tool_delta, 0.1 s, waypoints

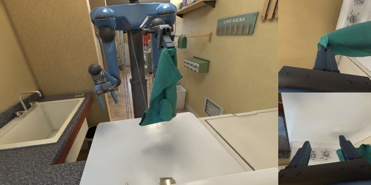R -194 348 653, 36 82 -45, 79 -1 61, 73. L 123 55 560, 10 42 -90, -5 91 42, 4. Base. Camera 1478, -3 40 91, 100 7 0

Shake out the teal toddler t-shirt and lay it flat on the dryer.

R458503479487484486497 L501500501500500499496 B500500500
